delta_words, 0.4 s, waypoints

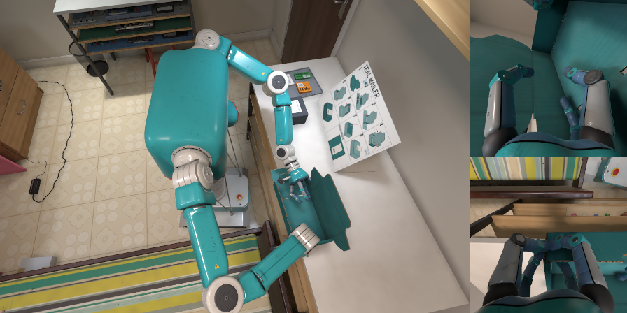R 217 972 106, 8 100 -2, 57 -2 82, 5, tips 0 -7 113, 8 0 114, 0 12 114, -15 0 118. L 293 965 304, 40 23 -89, -84 48 -25, 63, tips 0 38 123, 38 0 123, 0 -38 123, -37 0 123. Base. Camera 1014, -1 89 46, 100 1 0

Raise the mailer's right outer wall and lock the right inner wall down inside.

R right 1 down 5 near 1 tipaway 8 tipleft 2 close 5t500505496i486500489m500481489r525500481 L left 11 up 15 away 58 tipnear 4 ccw 2 tipleft 7 close 2t500500499i500500500m500503500r472500496 B500500500
